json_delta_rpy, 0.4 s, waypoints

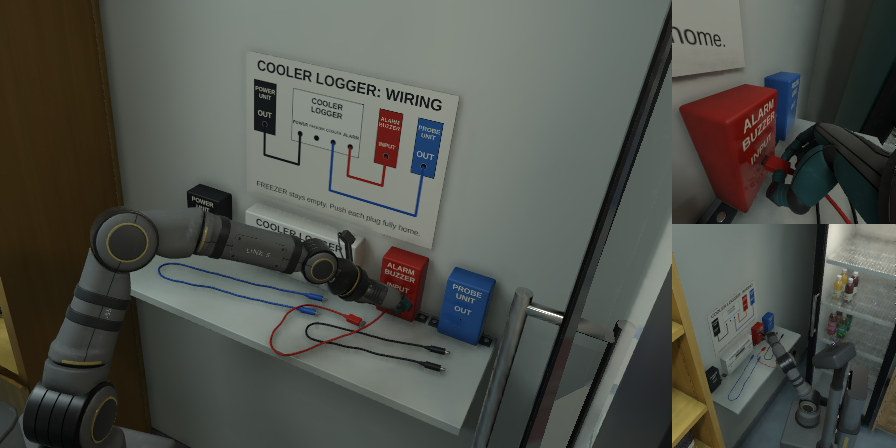R 456 -419 44, 62 -16 -77, -26 -96 -2, 6, tips 14 26 90, 15 51 92, 5 38 53. Base. Camera -459 -454 746, 85 15 -51, 21 -97 7

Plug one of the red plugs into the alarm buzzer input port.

{"arm": {"position": {"x": 7.5, "y": -1.5, "z": 0.7}, "rotation": {"roll": -0.6, "pitch": 0.2, "yaw": -6.8}, "grip": 0.00, "thumb": {"thumb_x": 4.6, "thumb_y": 22.9, "thumb_z": -13.1}, "index": {"index_x": 5.0, "index_y": -20.0, "index_z": -14.1}, "middle": {"middle_x": 0.0, "middle_y": 0.0, "middle_z": -0.1}}, "base": {"forward": 0.1, "left": 0.0, "turn_left": 0.0}}
